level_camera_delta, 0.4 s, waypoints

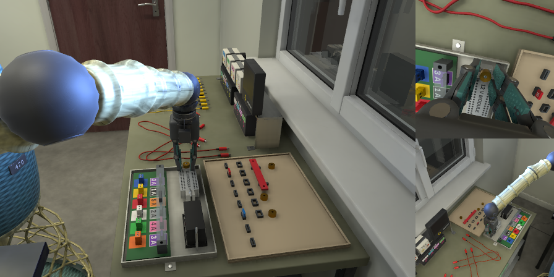R -64 568 814, -1 100 1, 100 1 5, 26. Base. Camera 620, 0 51 86, 100 0 0

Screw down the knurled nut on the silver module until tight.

R501501500500402499500 B501500500
